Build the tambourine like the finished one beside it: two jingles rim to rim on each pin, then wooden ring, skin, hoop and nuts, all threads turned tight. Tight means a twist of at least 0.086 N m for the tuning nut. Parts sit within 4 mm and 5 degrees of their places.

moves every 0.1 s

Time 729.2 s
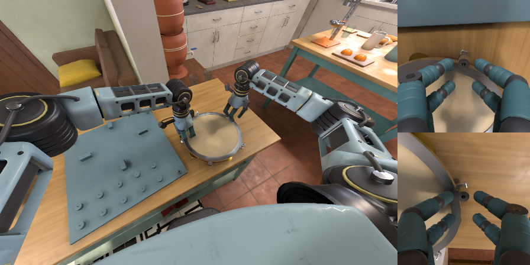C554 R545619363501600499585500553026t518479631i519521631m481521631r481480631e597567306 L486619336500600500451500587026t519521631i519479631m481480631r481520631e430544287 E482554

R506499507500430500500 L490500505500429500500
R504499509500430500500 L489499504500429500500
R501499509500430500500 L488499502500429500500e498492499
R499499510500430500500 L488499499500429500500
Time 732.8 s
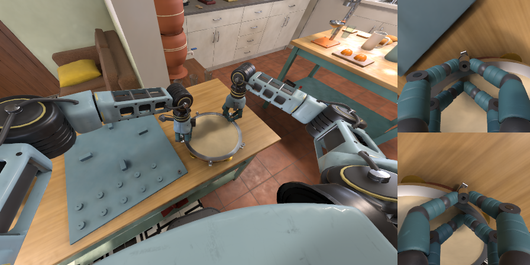C554 R542620362500600499596500472008t518488630i519512631m481505630r481495630e595570306 L487620332500600500526500597009t519513629i519489630m481496630r481505630e428545287 E482554

R490499504500571500500e487511504 L495499489500568500500
R491499505500568500500 L494499490500565500500
R494499504500549500500 L495499492500547500500
R496499501501528500500 L496499495500527500500
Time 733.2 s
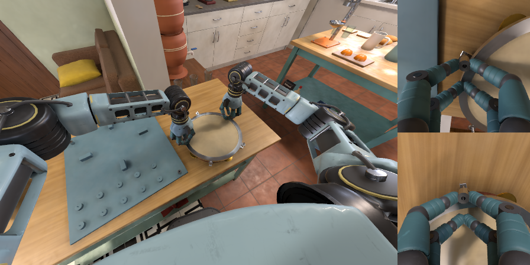C554 R539620364499600499561500421008t518488630i519512631m481505630r481495630e591573308 L486620330500600500577500564009t519513629i519489630m481496630r481505630e425546286 E482554

hold
hold
hold
hold
hold
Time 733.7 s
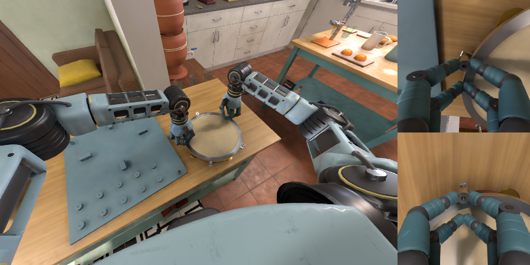C554 R539621364499600500553500415008t518487630i519512631m481505630r481495630e591573307 L485621329500600499583500556009t519513629i519489630m481496630r481505630e425546286 E482554

R499498501500514500500 L496499497500523500500
R498498503500527500500 L493499496500542500500
R498499503500526500500 L493499496500541500500
hold
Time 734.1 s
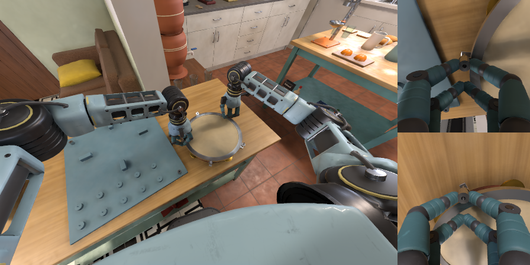C554 R539620365499600500532500405008t518488630i519512631m481505630r481495630e590574308 L484621329500600499597500524009t519513629i519489630m481496630r481505630e423546286 E482554

R499499500500507500500 L498499498
hold
Rt501521490i500467479
hold
